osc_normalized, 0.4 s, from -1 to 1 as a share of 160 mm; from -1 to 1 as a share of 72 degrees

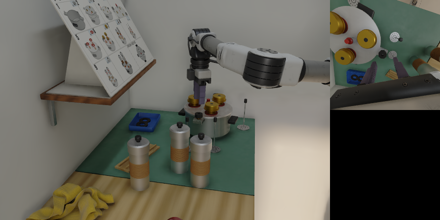R 763 -59 190, 0 0 -100, -56 83 0, 46. Base. Camera 466 1092 633, 33 -86 -38, -94 -35 -1

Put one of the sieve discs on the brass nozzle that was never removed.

[0.127, 0.293, -0.084, 0.001, -0.004, -0.153, 0.28, 0.000, 0.000, 0.000]
